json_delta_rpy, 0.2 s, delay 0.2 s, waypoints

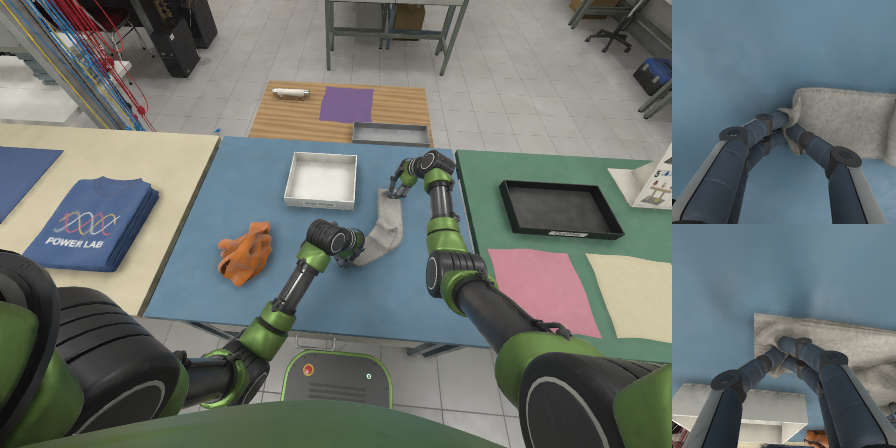R 724 -145 826, -5 31 -95, -96 -28 -4, 0, tips 0 -8 146, 12 3 147, -12 3 147. L 448 -3 818, 1 -1 -100, 59 -81 1, 0, tips 0 11 145, 12 -4 147, -12 -4 147. Base. Camera 101 6 1601, 52 5 -85, 9 -100 0

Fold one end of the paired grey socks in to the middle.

{"right": {"position": {"x": 0.1, "y": -0.3, "z": 0.3}, "rotation": {"roll": -0.1, "pitch": -0.1, "yaw": 0.0}, "thumb": {"thumb_x": 0.0, "thumb_y": 31.6, "thumb_z": -20.9}, "index": {"index_x": 0.0, "index_y": -24.1, "index_z": -14.2}, "middle": {"middle_x": 0.0, "middle_y": -24.3, "middle_z": -14.3}}, "left": {"position": {"x": 19.9, "y": -18.9, "z": 57.8}, "rotation": {"roll": 0.4, "pitch": 0.0, "yaw": 0.5}, "thumb": {"thumb_x": 0.0, "thumb_y": -30.0, "thumb_z": -19.0}, "index": {"index_x": 0.0, "index_y": 25.0, "index_z": -15.0}, "middle": {"middle_x": 0.0, "middle_y": 23.0, "middle_z": -14.0}}, "base": {"forward": -0.3, "left": 0.2, "turn_left": 0.0}}
